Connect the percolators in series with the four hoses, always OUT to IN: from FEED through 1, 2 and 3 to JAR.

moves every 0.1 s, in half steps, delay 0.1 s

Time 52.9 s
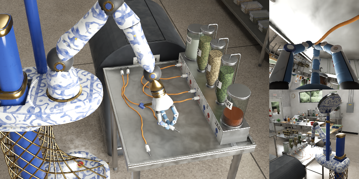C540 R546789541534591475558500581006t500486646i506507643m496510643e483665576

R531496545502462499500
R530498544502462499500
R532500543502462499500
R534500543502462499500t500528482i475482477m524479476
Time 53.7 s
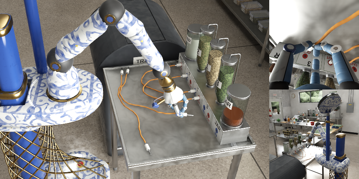C540 R561789560541591498504500600006t500486646i506507643m496510643e484668562

R540514533502462499500
R536514527501466498500t500529481i474482476m525478474
R528512519501474498500t500531479i472481473m527477471
R518508512502482499500
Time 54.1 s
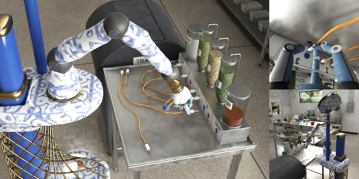C540 R569792567541591509478500598006t500486646i506507643m496510643e489675551

Rt500526484i477483480m522480478
hold
hold
R508494508
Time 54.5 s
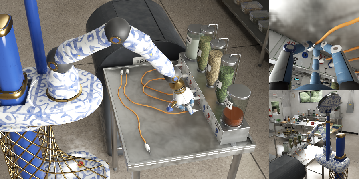C540 R571793568540591512473499596006t500486646i506507643m496510643e490678547

R518490514498500501500
R520492511
R518496505
R518500505
